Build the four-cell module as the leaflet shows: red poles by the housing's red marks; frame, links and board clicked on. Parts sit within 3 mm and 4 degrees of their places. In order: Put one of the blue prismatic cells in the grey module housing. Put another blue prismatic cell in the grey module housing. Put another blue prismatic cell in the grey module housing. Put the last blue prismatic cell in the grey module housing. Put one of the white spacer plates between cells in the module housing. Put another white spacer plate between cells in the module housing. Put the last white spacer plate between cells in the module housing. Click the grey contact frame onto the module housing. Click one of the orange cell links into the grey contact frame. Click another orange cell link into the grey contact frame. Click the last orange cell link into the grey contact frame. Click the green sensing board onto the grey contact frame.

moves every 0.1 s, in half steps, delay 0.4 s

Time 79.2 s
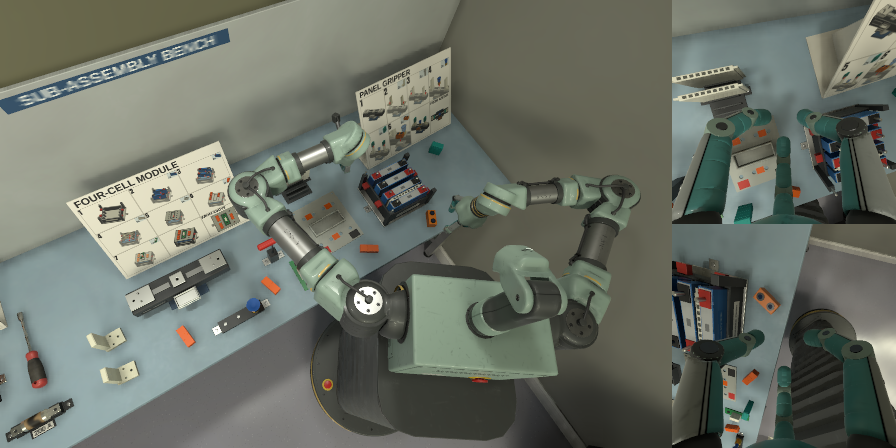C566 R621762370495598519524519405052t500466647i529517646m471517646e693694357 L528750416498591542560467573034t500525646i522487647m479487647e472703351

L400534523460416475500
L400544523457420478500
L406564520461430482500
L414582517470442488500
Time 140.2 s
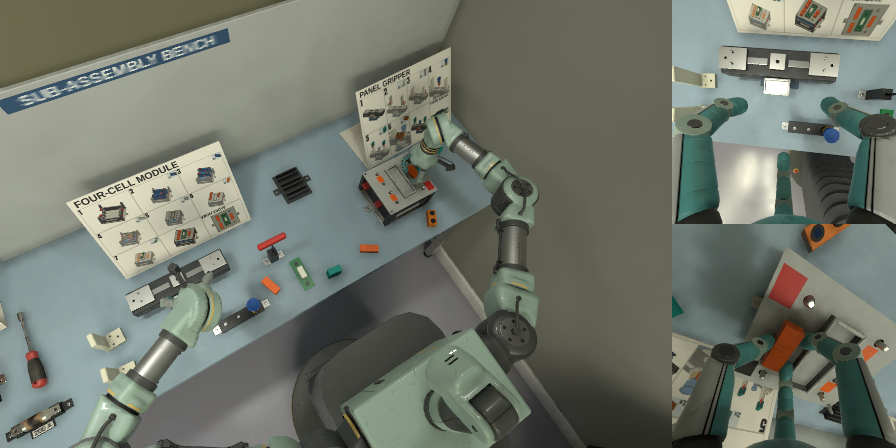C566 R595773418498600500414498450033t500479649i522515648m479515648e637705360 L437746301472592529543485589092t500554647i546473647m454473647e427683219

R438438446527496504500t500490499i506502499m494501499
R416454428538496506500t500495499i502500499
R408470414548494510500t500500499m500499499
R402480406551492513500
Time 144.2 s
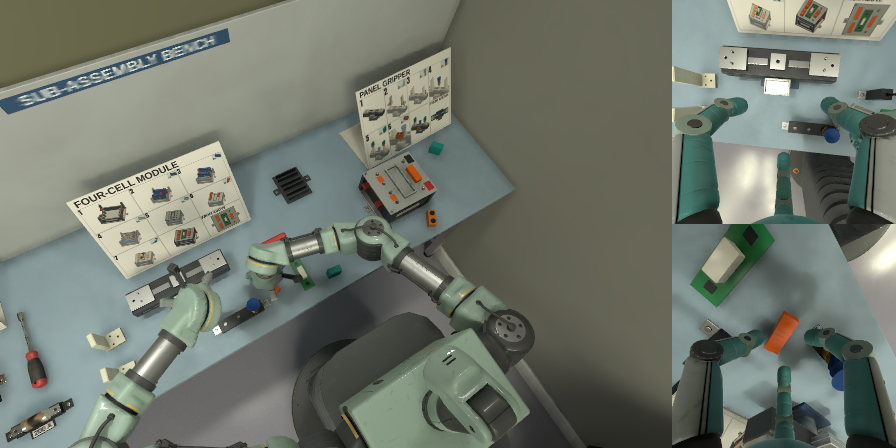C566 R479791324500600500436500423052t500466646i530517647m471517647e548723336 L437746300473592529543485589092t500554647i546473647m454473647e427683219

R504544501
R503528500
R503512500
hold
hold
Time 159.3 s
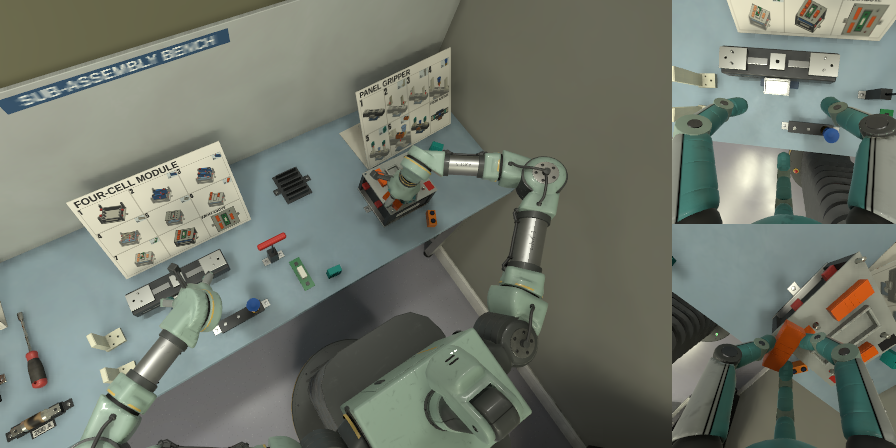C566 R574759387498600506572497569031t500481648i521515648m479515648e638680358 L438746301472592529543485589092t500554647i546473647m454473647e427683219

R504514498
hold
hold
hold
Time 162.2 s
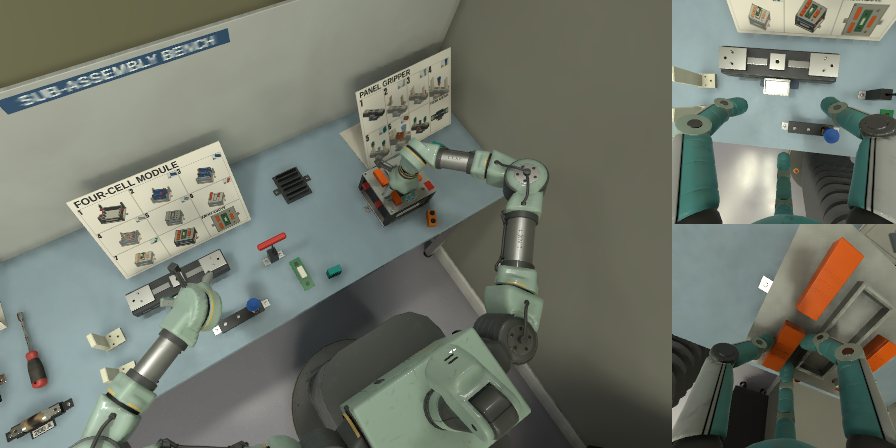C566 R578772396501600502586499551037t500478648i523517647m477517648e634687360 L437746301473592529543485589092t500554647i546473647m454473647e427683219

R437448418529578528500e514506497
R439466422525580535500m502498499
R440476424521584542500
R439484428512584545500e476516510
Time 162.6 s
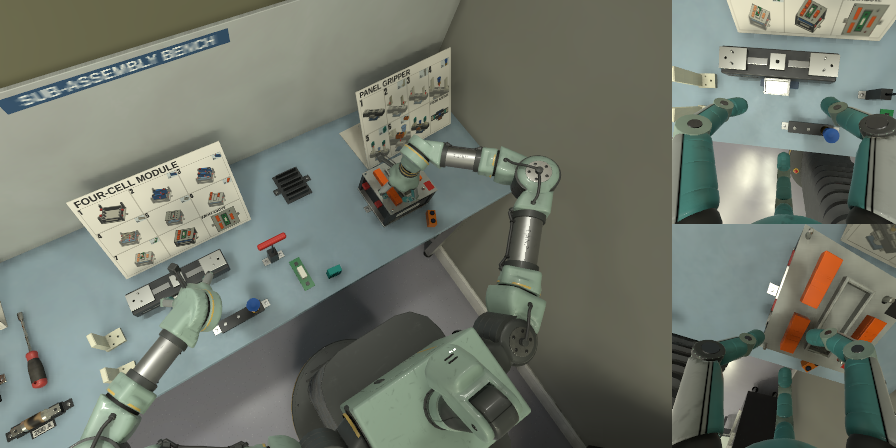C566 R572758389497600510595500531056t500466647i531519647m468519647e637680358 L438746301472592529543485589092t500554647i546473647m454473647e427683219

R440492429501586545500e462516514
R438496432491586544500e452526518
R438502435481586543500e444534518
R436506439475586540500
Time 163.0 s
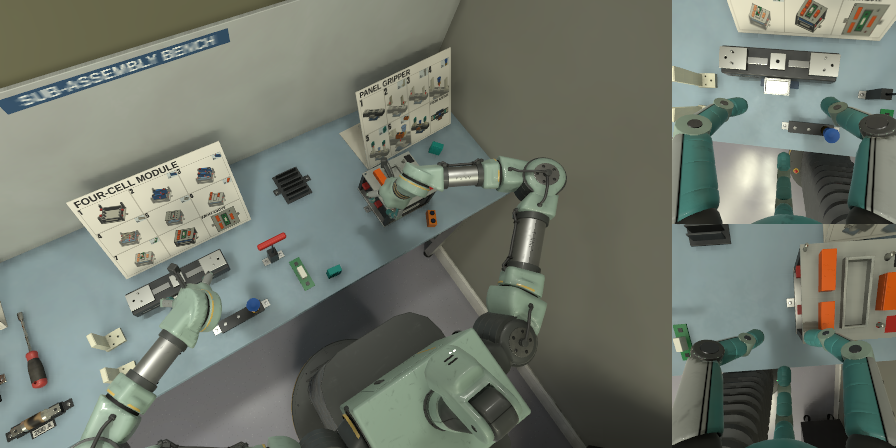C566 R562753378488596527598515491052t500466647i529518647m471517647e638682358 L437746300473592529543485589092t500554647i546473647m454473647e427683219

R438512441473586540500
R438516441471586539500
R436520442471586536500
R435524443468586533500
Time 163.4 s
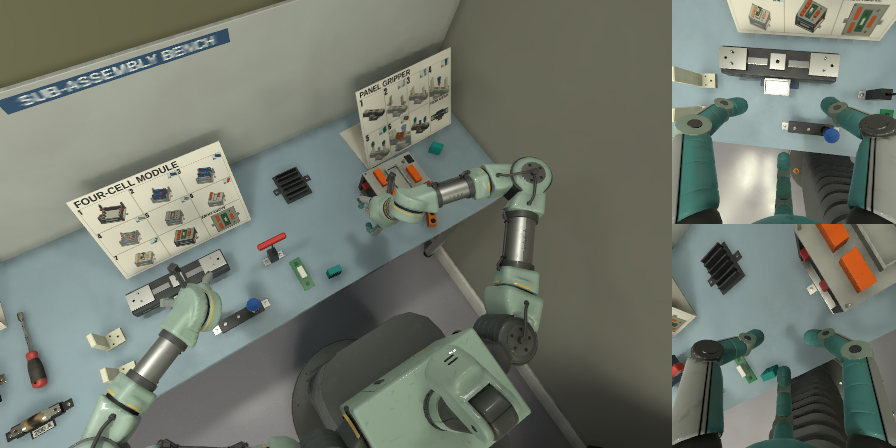C566 R551752366479592533575537445052t500466647i529517647m471517646e631685361 L437746301472592529543485589092t500554647i546473647m454473647e427683219

R435530443465586530500
R431536445462586522500
R430540446458586512500
R425546451456586502500
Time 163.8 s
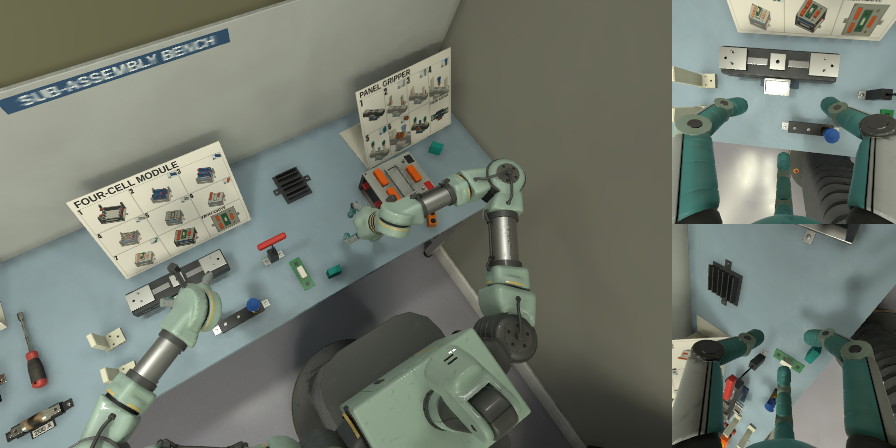C566 R539755356474592530528537412052t500466647i529517647m471517646e620694363 L437746301473592529543485589092t500554647i546473647m454473647e427683219

R421554452457584492500
R414568454460584484500
R410580455463582478500
R416592461471570478500
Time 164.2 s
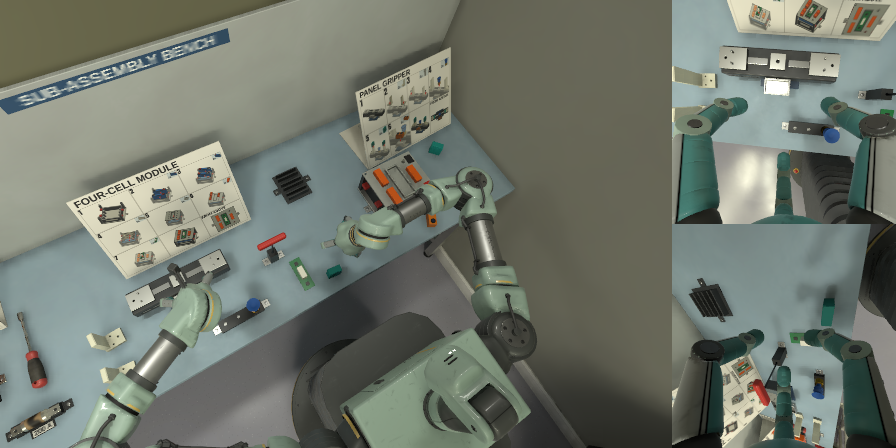C566 R527761347475594523476517405052t500466647i529517647m471517646e605705364 L437746300472592529543485589092t500554647i546473647m454473647e427683219

R429598468483556483500
R454584478491538492500
R477560489497520497500
R494532497500508500500
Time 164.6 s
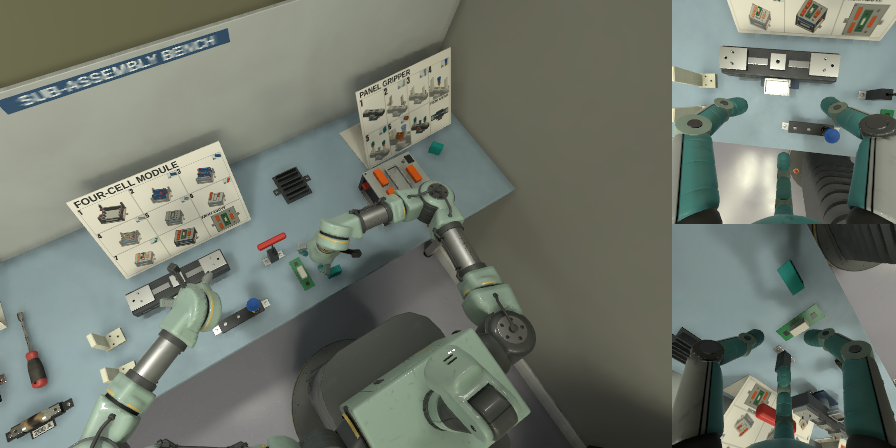C566 R513772339491599508432500427052t500466647i529517647m471517646e584717358 L437746300472592529543485589092t500554647i546473647m454473647e427683219

hold
hold
hold
hold
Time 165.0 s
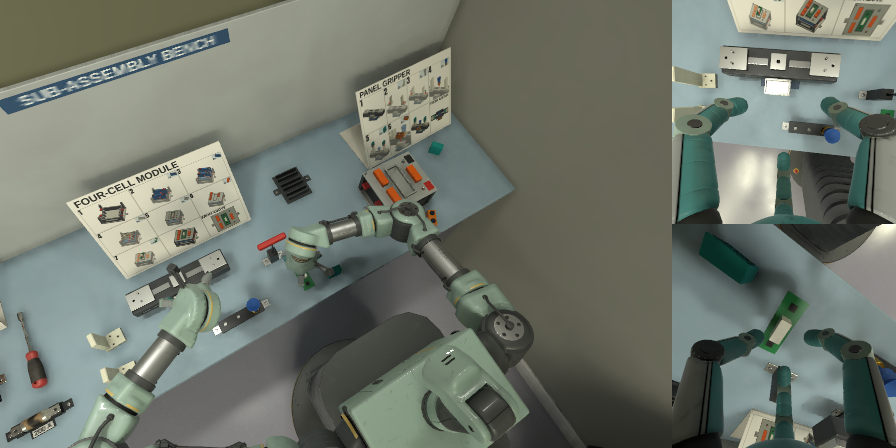C566 R503787334500600500415500448052t500466647i529517647m471517646e572728350 L437746300473592529543485589092t500554647i546473647m454473647e427683219

R503518500t500502499i498499499
R504538501499500501500t500509497i489493496m510494497e501512496
R506548500t500504500i497498500m502499501e500514494
R504542501t500507498i491495497m509495497e498510496
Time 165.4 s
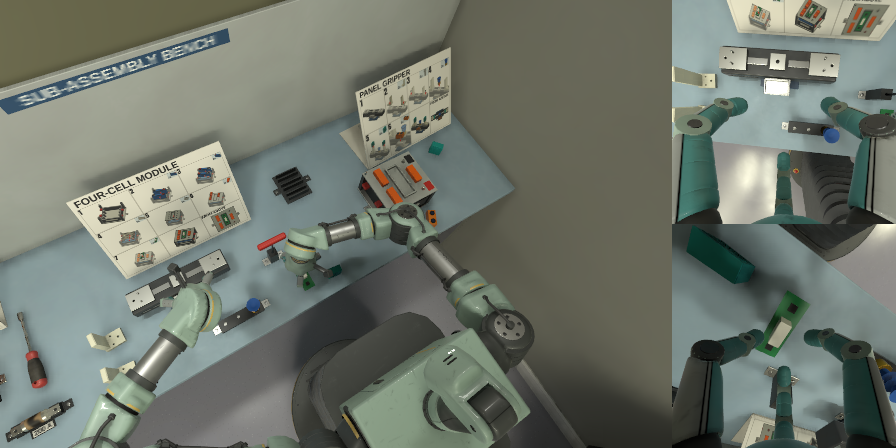C566 R503789335500600501414500448052t500466647i529517647m471517646e571729350 L437746301473592529543485589092t500554647i546473647m454473647e427683219

R504526498t500516495i481489492m519489492
Rt500498501i502501501m499501501
Rt500494502
Rt500490503i514507505m487506505
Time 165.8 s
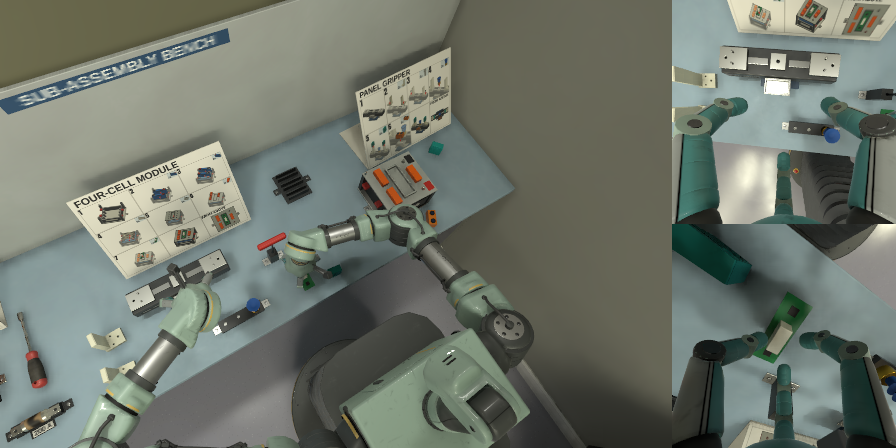C566 R503795335500600500414500448040t500472645i523514645m476514645e572730349 L437746300473592529543485589092t500554647i546473647m454473647e427683219

Rt500496501i508504502m493503502
Rt500509500i491495500m509494500
Rt500515500i490494500m510494500
R503498500i490494500m510494500
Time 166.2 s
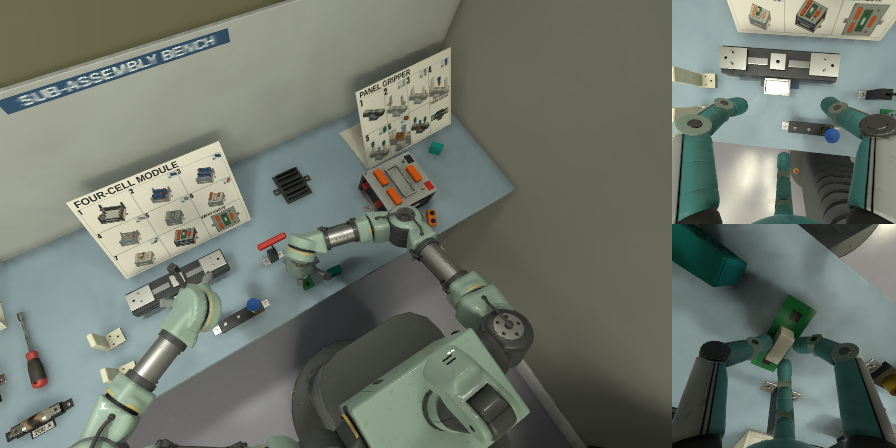C566 R503798335500600500414500448033t500473646i520512645m480512645e572731349 L437746300473592529543485589092t500554647i546473647m454473647e427683219

Rt500508500i495497500
Rt500509499i494496499m506496499
Rt500513497i492494498m509494497
Rt500516495i490491496m511492495
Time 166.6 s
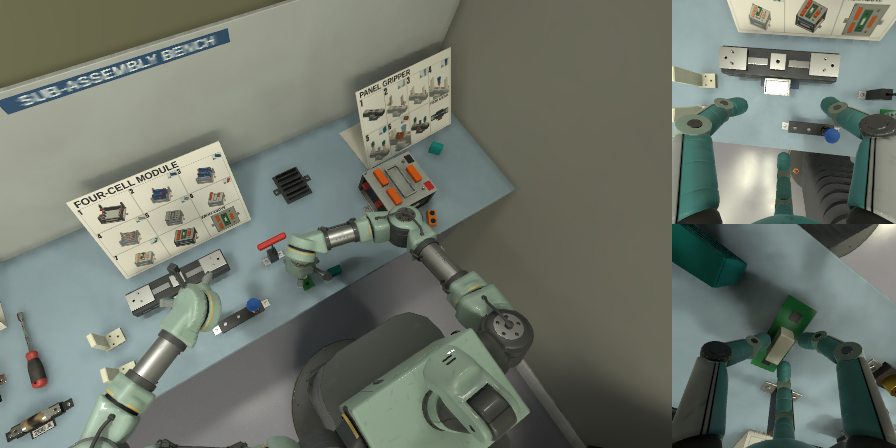C566 R503798335500600500414500448030t500477647i520512647m480511647e572731349 L437746300473592529543485589092t500554647i546473647m454473647e427683219

Rt500517492i489489494m512489493
Rt500518490i489486492m511487492
Rt500519488i490485492m510485492
hold
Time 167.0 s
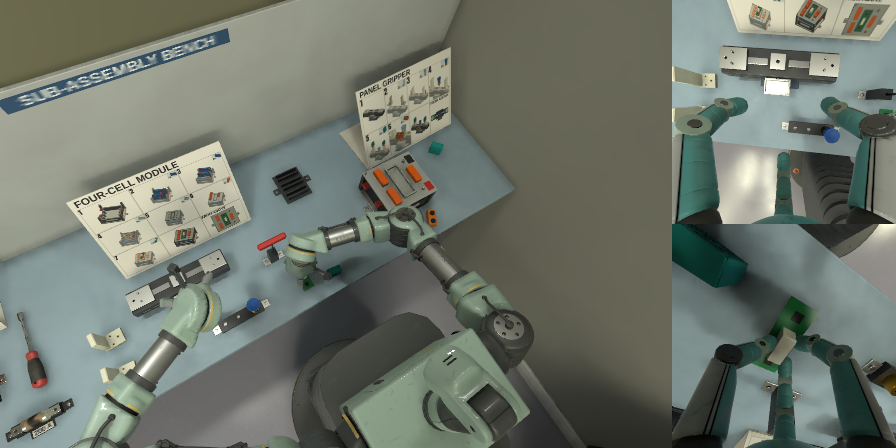C566 R503798335500600500414500448022t500483649i516512648m484512648e572731349 L437746300473592529543485589092t500554647i546473647m454473647e427683219

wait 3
R503482500
R506462503
R517430514503500503500
R533404526506500508500
R558390550515500519500
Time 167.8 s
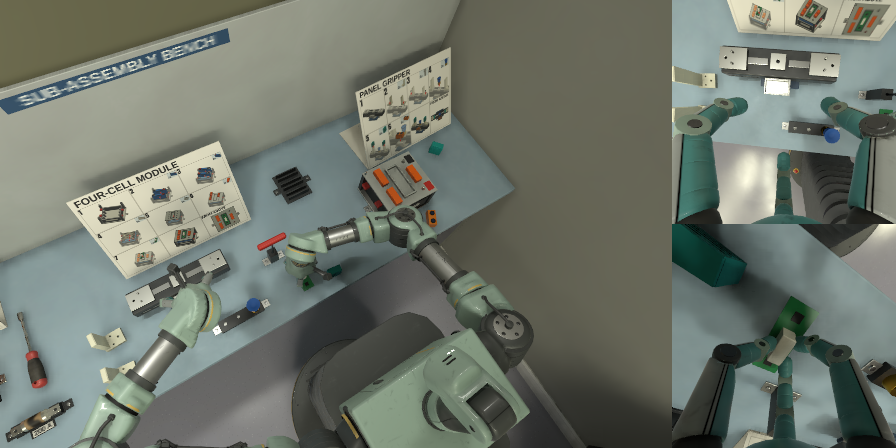C566 R503798335500600500414500448020t500482647i515511647m485511647e572731349 L437746300473592529543485589092t500554647i546473647m454473647e427683219

R576390568523500531500
R595400583535500536500
R604410588539500537500
R605420592536500526500
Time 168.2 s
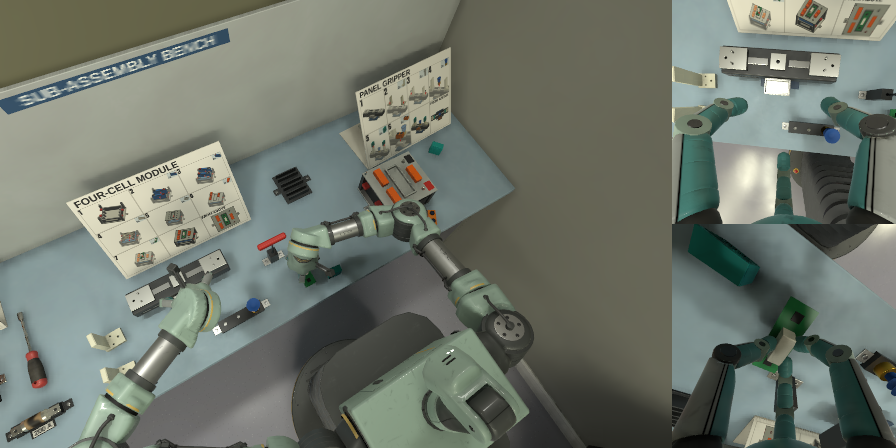C566 R505789337498600502414499448020t500482647i515510647m485511647e575726352 L437746300473592529543485589092t500554647i546473647m454473647e427683219

R608428595529502514500
R607434600521502501500
R610442602515502493500
R611448604511504488500
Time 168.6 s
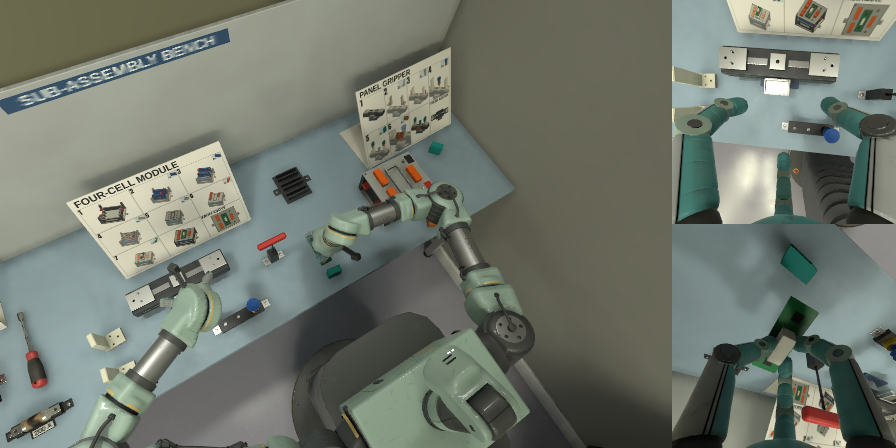C566 R518771350479596519415492447020t500482647i515510647m485511647e598717361 L437746301473592529543485589092t500554647i546473647m454473647e427683219

R614454604510504487500
R617460606505504486500e592458482
R616468608497502483500
R616480611478502476500
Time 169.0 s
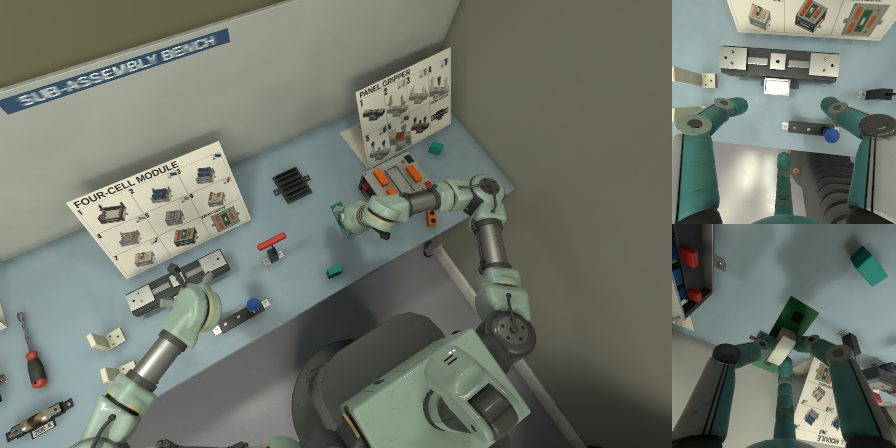C566 R539759370476591534415497447020t500482647i515510647m485511647e625708362 L437746300473592529543485589092t500554647i546473647m454473647e427684219

R613490608460502473500
R605508601449502476500
R598524594449500481500
R579546573462500488500
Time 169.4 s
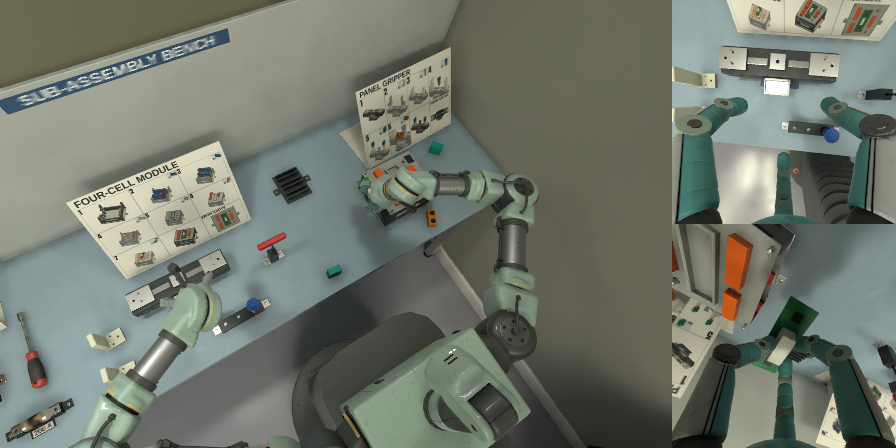C566 R557753387483592536414504449020t500482647i515510647m485511647e637702360 L437746301473592529543485589092t500554647i546473647m454473647e427683219

R556560551479500493500
R533560526490500496500
R516544510
R507524501
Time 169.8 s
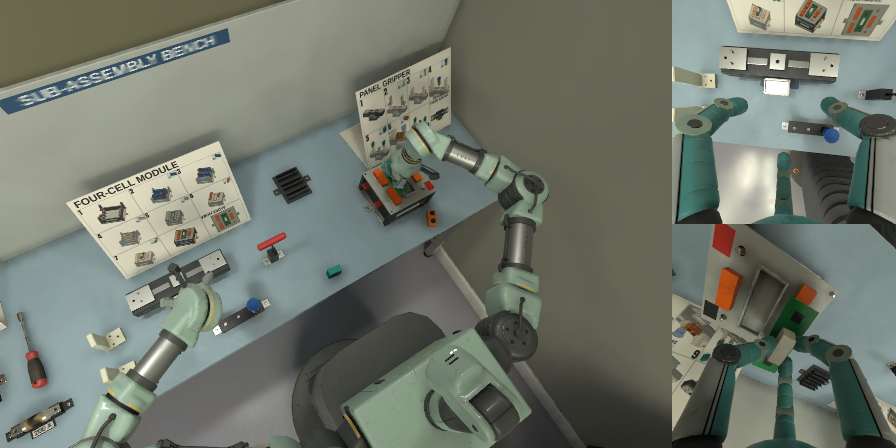C566 R576755404497599510414503448020t500482647i515510647m485511647e637698360 L437746301472592529543485589092t500554647i546473647m454473647e427683219

hold
R500500497503500500500
hold
hold
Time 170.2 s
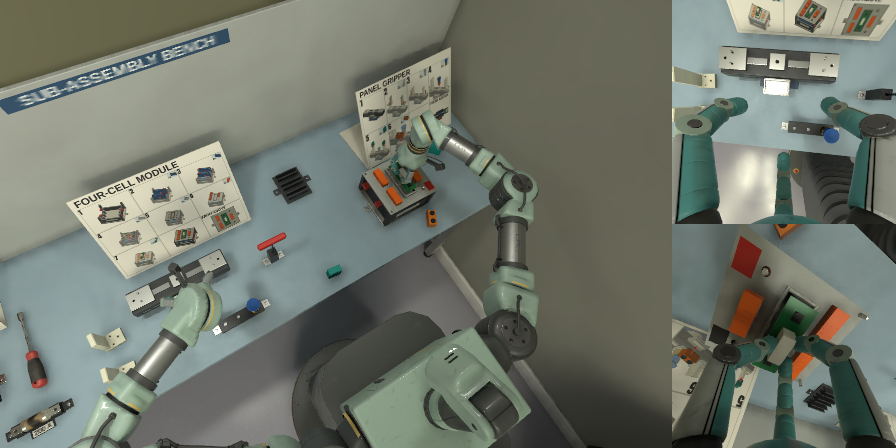C566 R583764411500600499415500448020t500482647i515510647m485511647e634701361 L438746301472592529543485589092t500554647i546473647m454473647e427683219

R501498499
R501506499499500501500
R501512499497500503500
R501516499
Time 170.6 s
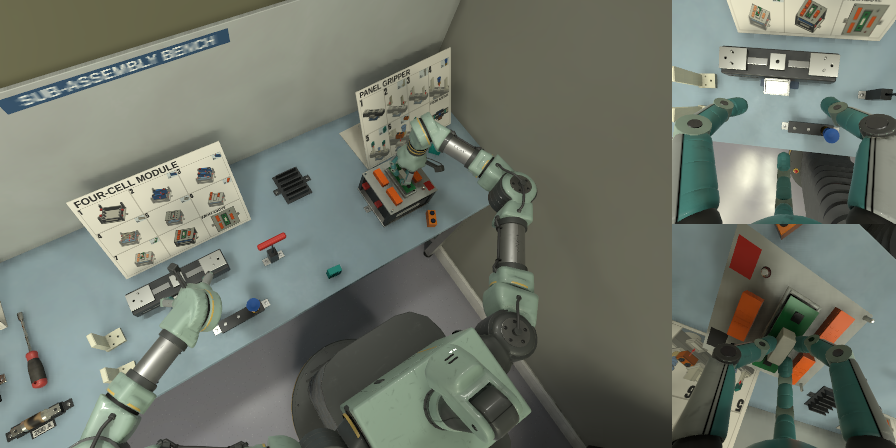C566 R583766411500600500415500448020t500482647i515510647m485511647e634702361 L437746301472592529543485589092t500554647i546473647m454473647e427683219

R501516499
R500516497
R500516497
R500518497
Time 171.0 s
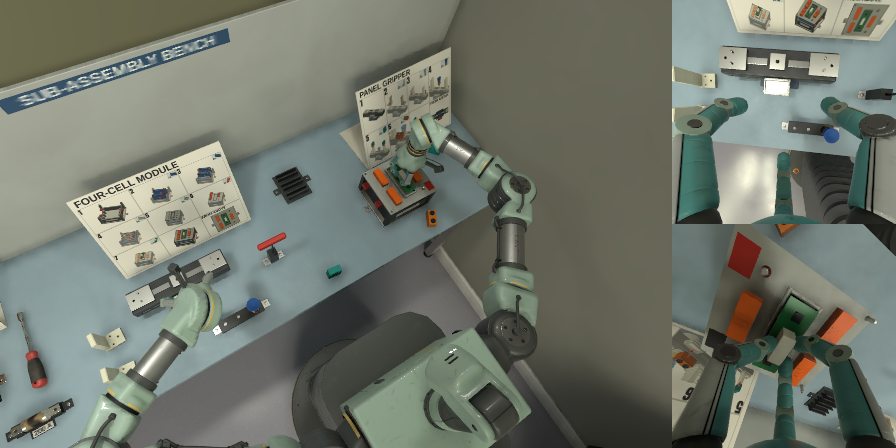C566 R583767411499600499415499448020t500482647i515510647m485511647e634703361 L438746301472592529543485589092t500554647i546473647m454473647e427683219

R500518497
hold
Rt500503499i499498499m500497499
Rt500505500i499496499m499496500
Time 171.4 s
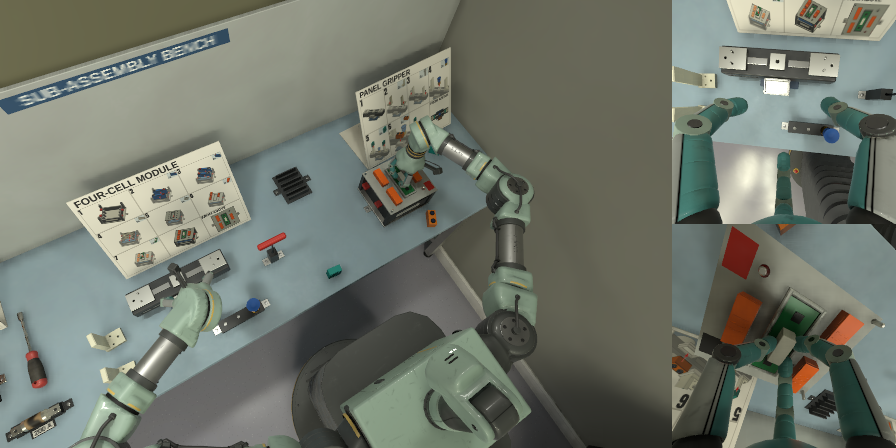C566 R583771411499600499415499448020t500482647i515511647m485511647e633704361 L438746301472592529543485589092t500554647i546473647m454473647e427683219

Rt500507499i499495498m499494499
Rt500511498i498492498m500492499
Rt500510497i498495498m501495499
R501500499t500503499i499498500m500498500
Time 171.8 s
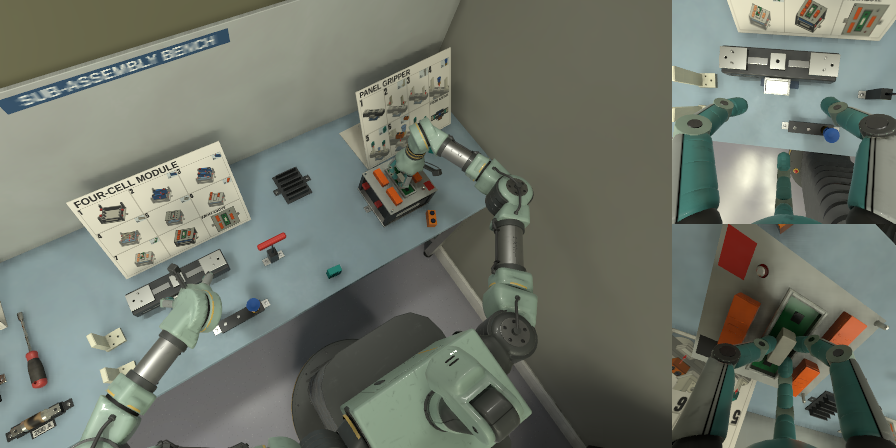C566 R583772411499600499415499448021t500481647i516511647m485511647e633705361 L438746300472592529543485589092t500554647i546473647m454473647e427683219

R501494499t500499499i501501500m499501500
R501484499t500497499i502501500m498501500
R500470494501500501500t500496499i503501500m496501500
R491446483507500504500t500496500i504502500m495502500
R479432464516498504500t500489499i510504499m489505499
R463440443528496508500t500492499i508503500m492503500
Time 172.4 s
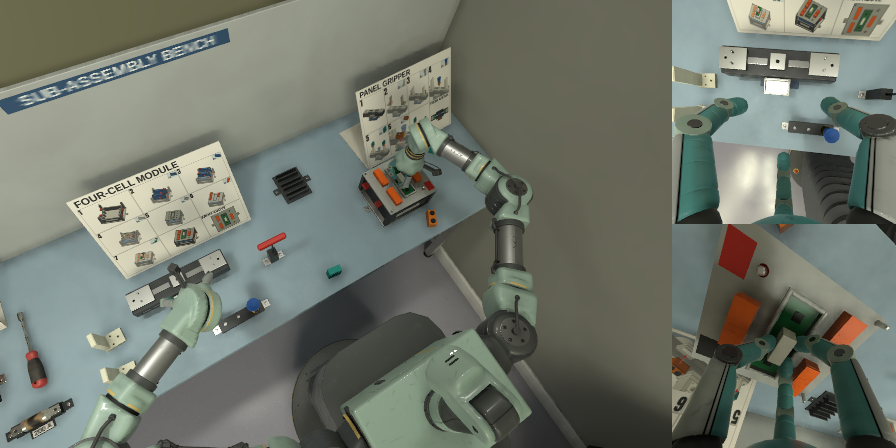C566 R583772411499600499415499448023t500481649i516511647m485511647e633705361 L437746301472592529543485589092t500554647i546473647m454473647e427683219

R452460426540494510500
R443478415547494515500t500499499
R431490398540490516500
R417500382527488515500
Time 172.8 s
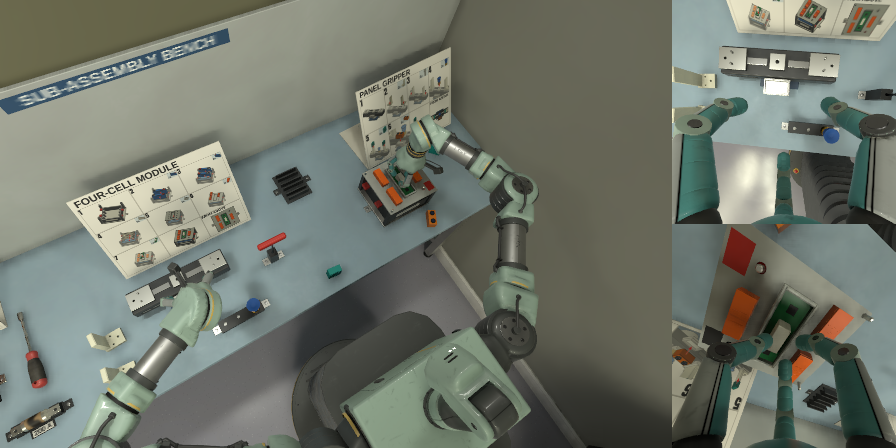C566 R582765409497600503415499448033t500475648i520513647m480514647e636702360 L437746301472592529543485589092t500554647i546473647m454473647e427683219

R407508372513486512500
R405512371506486511500e442516520
R418510389504488510500e438516518
R439508414506492506500
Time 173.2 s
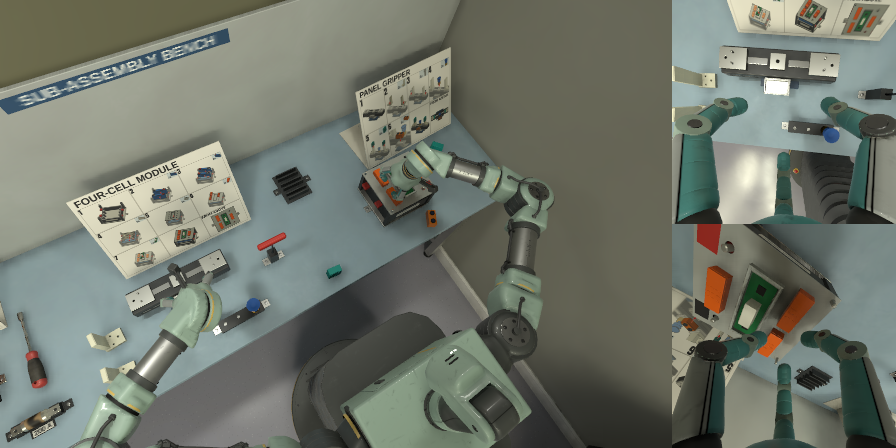C566 R572760396490596527417507445045t500470647i526515647m474515647e644703357 L438746300472592529543485589092t500554647i546473647m454473647e427683219

R463502446504496504500
R485500472
hold
hold
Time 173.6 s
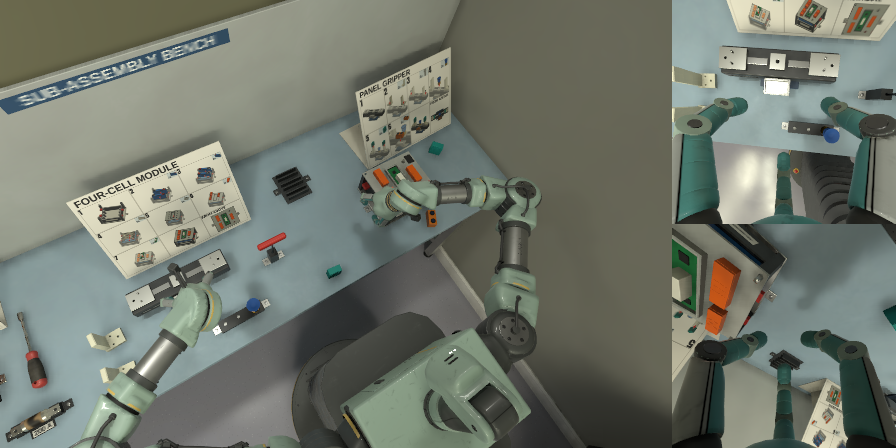C566 R556762376482593533421506439045t500470646i526515647m474515647e637706360 L437746301473592529543485589092t500554647i546473647m454473647e427684219

hold
hold
hold
hold
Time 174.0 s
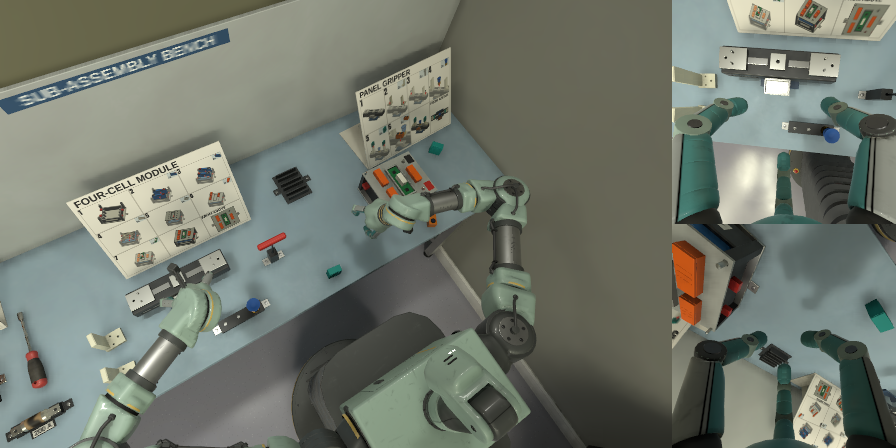C566 R551762369479592534422506438045t500470646i526515647m474515647e632707361 L437746301473592529543485589092t500554647i546473647m454473647e427683219

hold
hold
hold
hold
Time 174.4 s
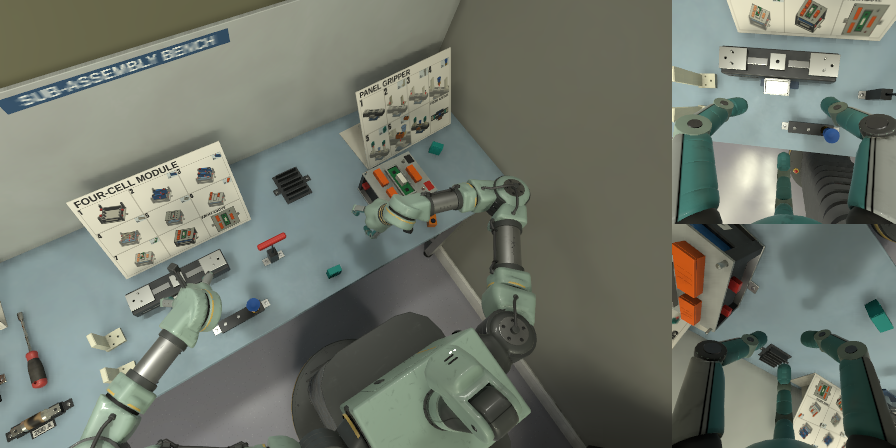C566 R551762369479592534422506438045t500470646i526515647m474515647e632707361 L437746301473592529543485589092t500554647i546473647m454473647e427683219

hold
hold
hold
hold
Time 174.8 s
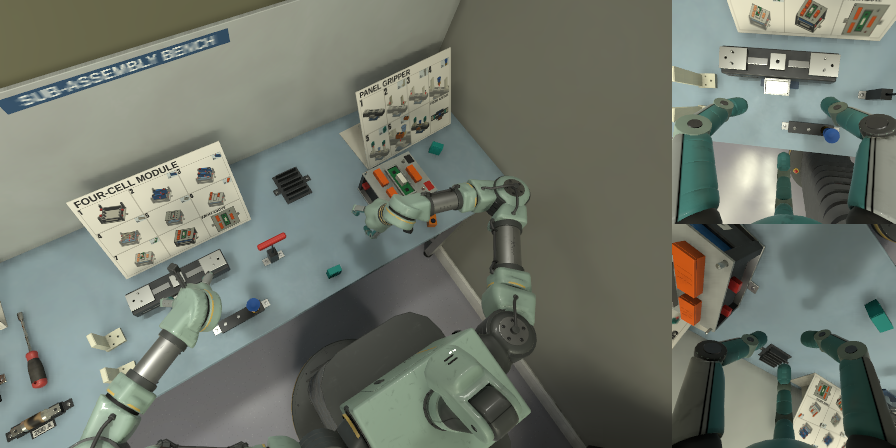C566 R551762369479592534422506438045t500470646i526515647m474515647e632707361 L437746301473592529543485589092t500554647i546473647m454473647e427683219

done
